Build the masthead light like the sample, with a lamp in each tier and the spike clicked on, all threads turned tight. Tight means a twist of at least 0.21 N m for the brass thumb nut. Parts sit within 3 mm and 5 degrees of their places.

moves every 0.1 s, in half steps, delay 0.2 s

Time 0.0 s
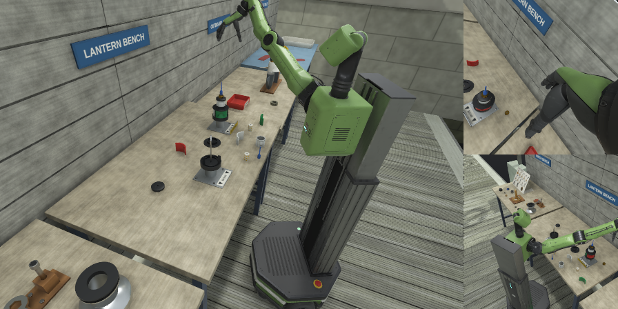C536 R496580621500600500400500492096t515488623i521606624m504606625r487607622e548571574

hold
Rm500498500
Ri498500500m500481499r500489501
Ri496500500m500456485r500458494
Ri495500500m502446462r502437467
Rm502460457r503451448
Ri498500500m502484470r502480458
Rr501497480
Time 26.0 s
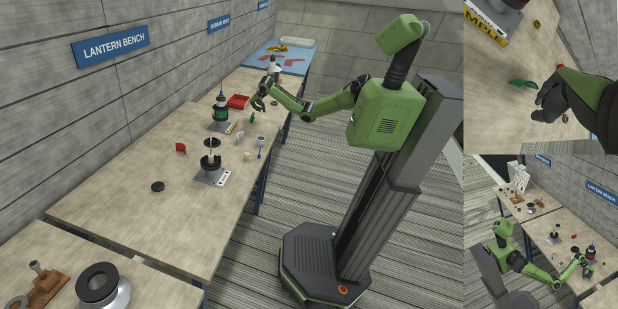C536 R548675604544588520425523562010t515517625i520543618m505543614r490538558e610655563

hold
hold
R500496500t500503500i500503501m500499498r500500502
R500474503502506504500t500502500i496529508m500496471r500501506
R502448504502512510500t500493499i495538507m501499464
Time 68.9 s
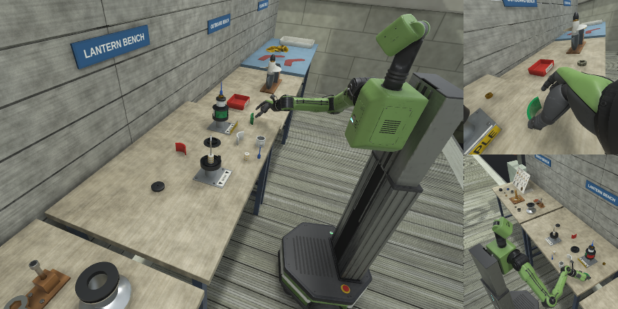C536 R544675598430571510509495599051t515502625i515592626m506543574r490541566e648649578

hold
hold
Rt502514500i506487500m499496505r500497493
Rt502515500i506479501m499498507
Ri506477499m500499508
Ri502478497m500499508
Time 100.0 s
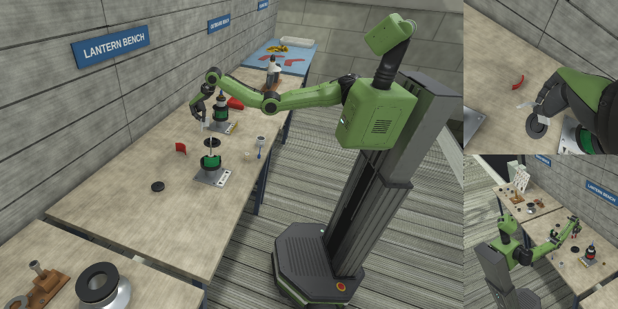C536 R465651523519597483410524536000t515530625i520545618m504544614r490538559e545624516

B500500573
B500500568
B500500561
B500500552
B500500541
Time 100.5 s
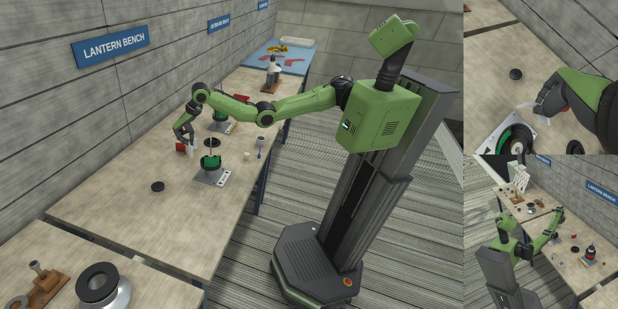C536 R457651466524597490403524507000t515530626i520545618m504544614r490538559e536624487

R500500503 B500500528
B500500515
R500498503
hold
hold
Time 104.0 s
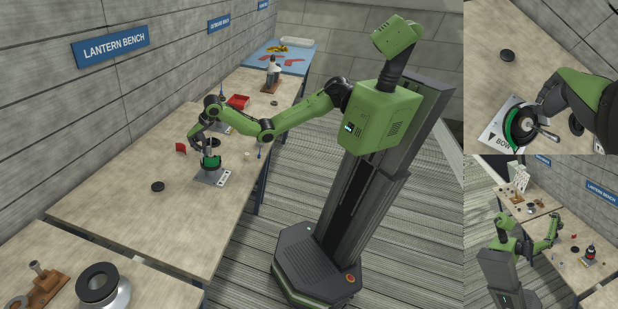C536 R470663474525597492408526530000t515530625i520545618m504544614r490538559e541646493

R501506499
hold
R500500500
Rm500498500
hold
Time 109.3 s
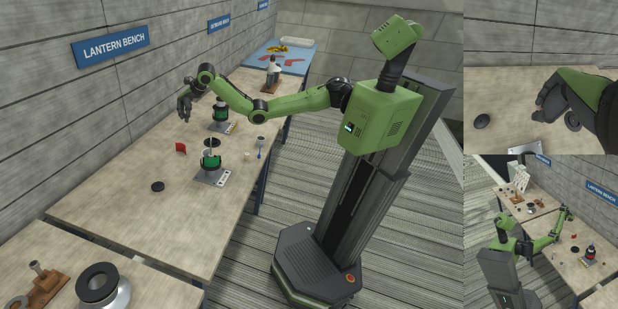C536 R449634493487593466436519575011t513517625i520543618m505542614r490538559e531628503

R479552535489530515500
R481566535489530517500
R484578537489530517500
R489584541488530516500
R494586541486530517500
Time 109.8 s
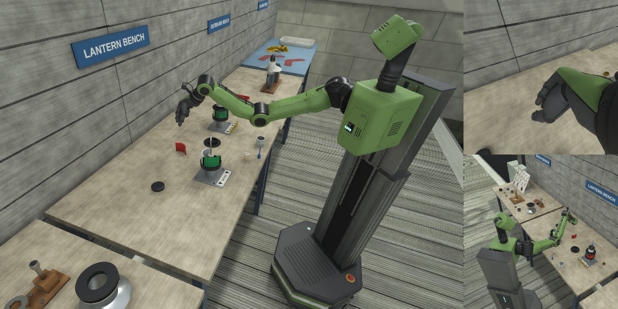C536 R442645503462585463460521589011t513517625i520543618m505542614r490538559e535635509

R499588542487528520500
R503584544485526519500
R506568538488522516500
R508548527490514510500
R505524513496508504500
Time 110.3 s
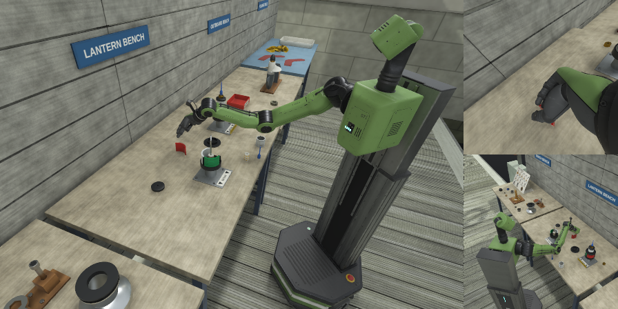C536 R439666513441573467479526594011t513517625i520543618m505542614r490538559e544648517

R502506504
hold
hold
hold
hold
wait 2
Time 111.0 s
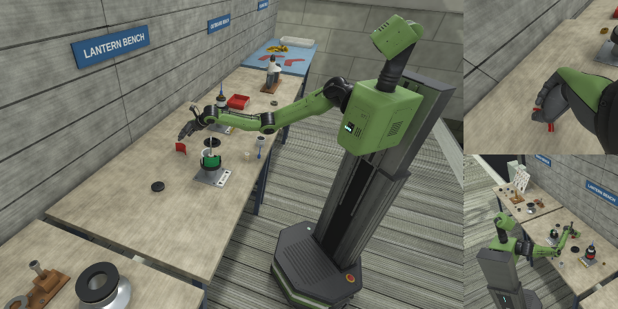C536 R440675518433568469487531594011t513517625i520543618m505542614r490538559e547651520

R500516500499500501500t500498500
R499536501497502500500
R500542500497500500500
R499536499497500500500
R500528497
R500516494
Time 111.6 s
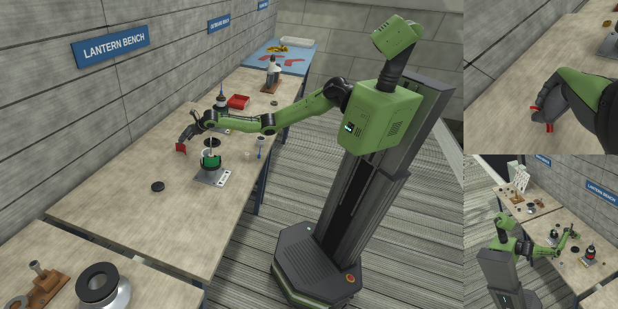C536 R440681518433567467487532594012t513515625i520543618m505542614r490538559e548652519

R500508494500498500500
hold
R500500500
hold
Rt500505500
Rt499502501
Rt499502501
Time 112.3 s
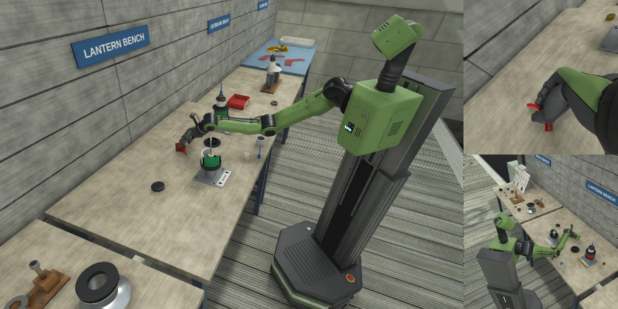C536 R439685517433567466486533593012t513515625i520543618m505542614r490538559e549653518

Rt500503501
Rt501505500
Rt501507500
Rt501508499
Rt500508499
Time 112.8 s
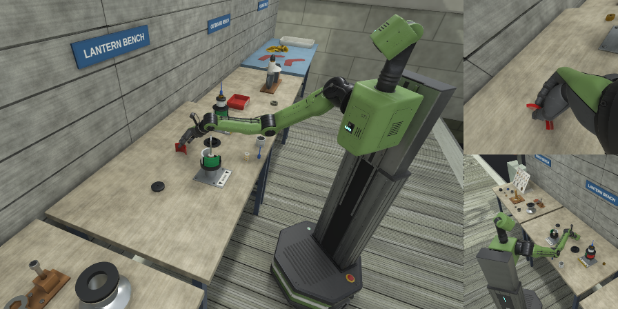C536 R439685517433567466486533593007t513521626i520543618m505543614r490538559e549653518

Rt500509499m500500499
hold
hold
hold
Rm500497498
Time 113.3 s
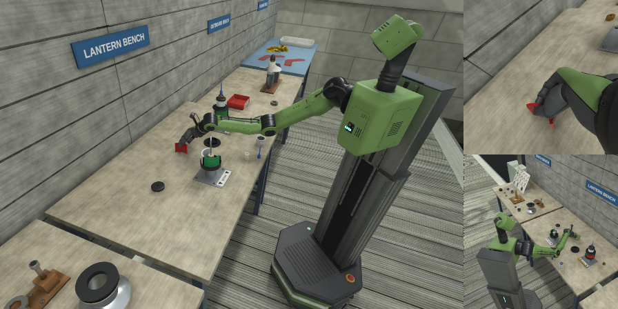C536 R439685517433566466486533593001t514528626i520544618m505544615r490538559e549653518

Ri500498499
hold
R500502500
hold
hold
R500488500
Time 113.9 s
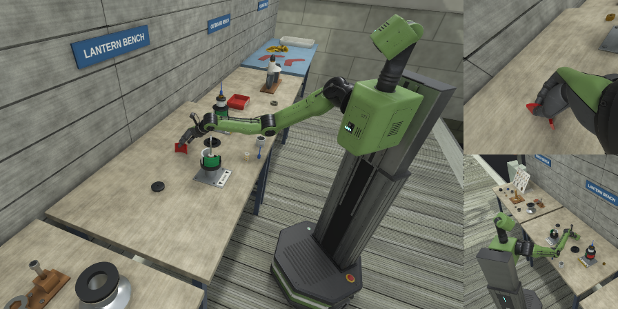C536 R439685517433566466486533593002t514527626i520543618m506544615r490538559e549653518

R500474503500502500500
R502456507501504501500
R506444514501508501500
R511432532500516503500
R517426549497524506500
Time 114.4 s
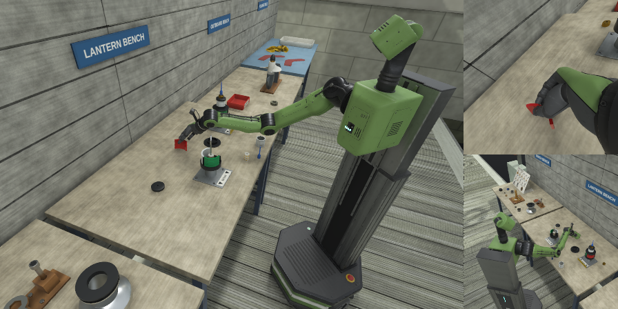C536 R440678518432566468488532594002t514527626i520543618m506544615r490538559e548652519

R523424554496528507500
R527422556496530507500
R531422551497530509500
R536422550497528509500
R541424547497528509500
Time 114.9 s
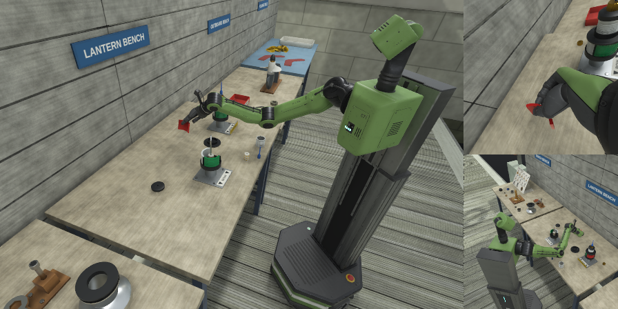C536 R444660531424562482506534594002t514527626i520543618m506544615r490538559e548647527

R544424544498530511500
R550426541498530511500
R549428538498528511500
R542442528499522510500
R532460519499516507500
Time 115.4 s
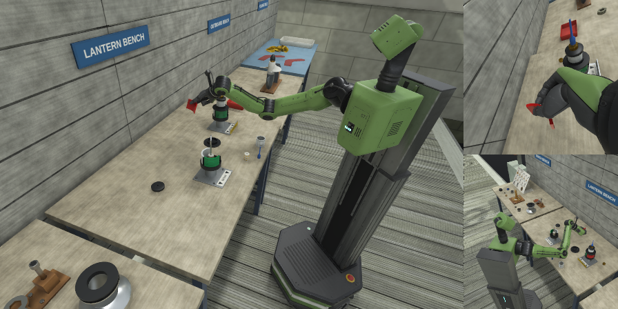C536 R457637545416553505530539587002t514527626i520543618m506544615r490538559e549641537

R517480511500510503500
hold
hold
R500500500
R501498499
R501490499e501492501
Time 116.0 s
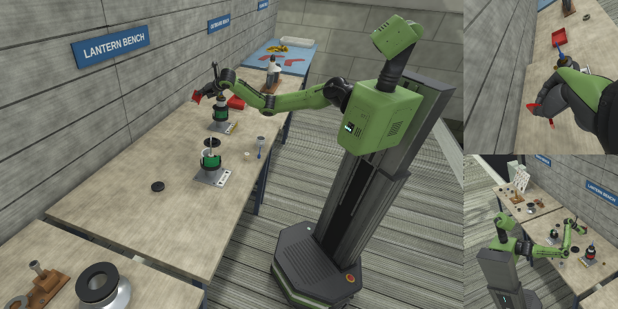C536 R462629549414550514537541583002t514527626i520543618m506544615r490538559e549638542

R500476500e500476500
R500460500e500462500
R501450499e499454499
R500446497e497452500
R499448499e499454499
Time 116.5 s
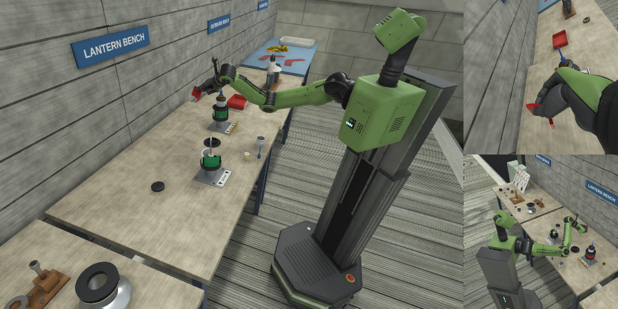C536 R462623549414550514537541583002t514527626i520543618m506544615r490538559e549633542

R500454500e500456500
R500456500e500458500
R500460500e501460501
R501470499e504464501
Re504480501
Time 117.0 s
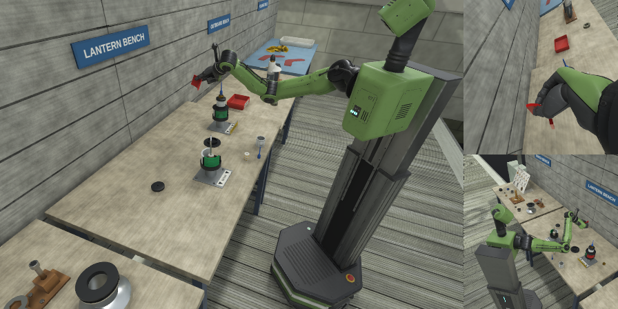C536 R462610549414550514537541583002t514527626i520543618m506544615r490538559e549620542

R499498499
hold
hold
hold
B500500501
